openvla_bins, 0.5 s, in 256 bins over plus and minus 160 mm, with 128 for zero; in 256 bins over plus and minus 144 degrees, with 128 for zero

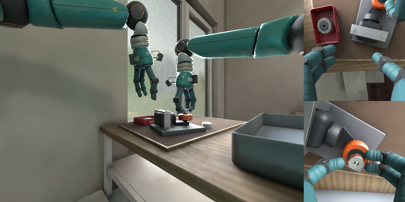R 122 42 429, 1 100 0, 64 0 77, 31, tips 0 -24 129, 12 24 130, -12 24 131. L -15 -26 407, 13 95 27, 50 18 -85, 64, tips 0 41 146, 12 -40 146, -12 -41 147. Base. Head 8 0. Camera 116, 0 -100 0

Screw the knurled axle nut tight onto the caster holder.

128 128 127 127 75 128 62 128 128 128 128 128 128 128 128 128 128 128 128 128 128 128 130 128 128 128 128 128 128 128 128 128 128 128 128 128 128
